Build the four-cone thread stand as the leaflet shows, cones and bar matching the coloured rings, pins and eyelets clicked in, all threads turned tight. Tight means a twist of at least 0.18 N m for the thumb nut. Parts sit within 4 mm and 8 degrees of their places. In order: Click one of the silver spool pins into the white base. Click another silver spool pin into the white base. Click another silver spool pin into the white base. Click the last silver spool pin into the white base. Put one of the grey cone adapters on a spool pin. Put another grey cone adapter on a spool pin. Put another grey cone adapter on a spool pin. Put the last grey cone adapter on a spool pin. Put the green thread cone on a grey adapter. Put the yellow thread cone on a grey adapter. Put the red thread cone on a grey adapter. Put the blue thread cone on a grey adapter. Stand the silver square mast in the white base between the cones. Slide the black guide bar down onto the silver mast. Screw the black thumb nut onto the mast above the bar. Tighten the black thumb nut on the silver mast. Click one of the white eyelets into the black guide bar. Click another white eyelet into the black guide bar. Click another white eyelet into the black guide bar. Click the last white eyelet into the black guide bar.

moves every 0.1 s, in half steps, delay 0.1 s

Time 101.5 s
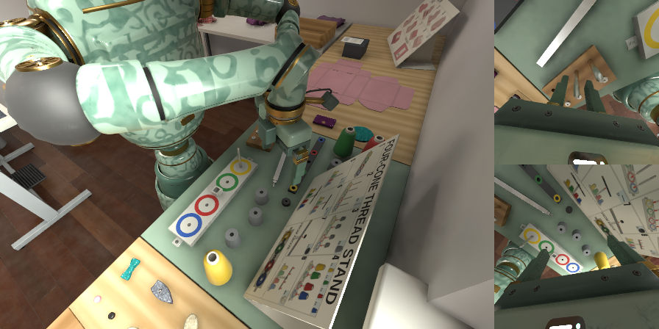C549 R514591330500600500543500410110e447530303 L517632413501600500402501481031e533560481

L498498501500500500468
hold
hold
hold
L500496500
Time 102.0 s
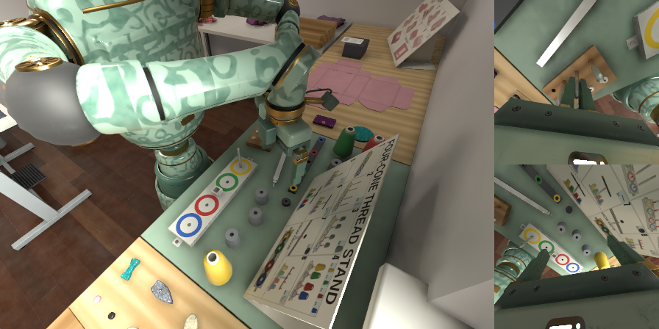C549 R514591330500600500543500410110e447531303 L517632413501600500402501481008e533559481

L500476500
L498454501
L498436501
L497426499
L493410492
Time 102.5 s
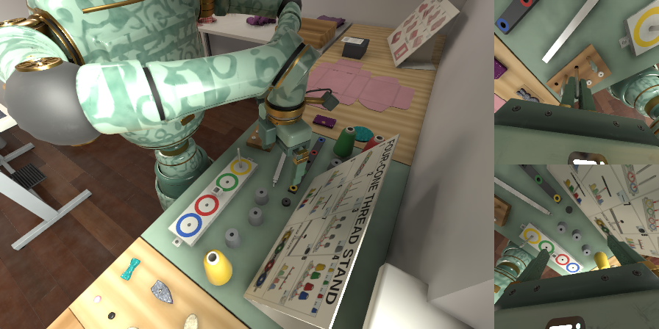C549 R514591330500600500543500410110e447531303 L517618413501600500402501481008e534553482

L488402483
L478402471
L467412456
L455428439
L445450428502500499500
